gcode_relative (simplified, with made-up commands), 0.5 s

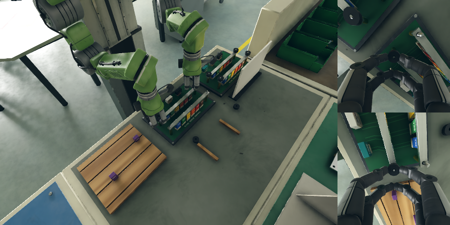R 348 -182 932, 0 0 -100, 98 -22 0, 17, tips 19 -16 147, 18 17 147, -18 6 142, -18 -5 142. L 341 38 932, 0 0 -100, 69 -72 0, 17, tips 18 16 147, 18 -17 146, -18 -6 142, -18 5 142. Base. Camera 661 -378 1492, -43 37 -82, 73 68 -7

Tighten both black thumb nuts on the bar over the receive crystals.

T1 G91 G1 X-4.1 Y1.7 Z0.0 A0.0 B0.0 C-13.3 S2.5
T1 M100 (thumb) -0.1 -4.2 2.9
T1 M100 (index) -1.0 6.1 3.4
T1 M100 (middle) 0.0 3.1 2.6
T1 M100 (ring) 0.0 -3.0 2.6
T2 G91 G1 X-2.4 Y3.8 Z-0.1 A-0.1 B0.1 C-13.0 S2.8
T2 M100 (thumb) 0.0 3.8 1.5
T2 M100 (index) 0.0 -4.9 3.1
T2 M100 (middle) 0.0 -1.8 1.1
T2 M100 (ring) 0.0 1.0 1.0
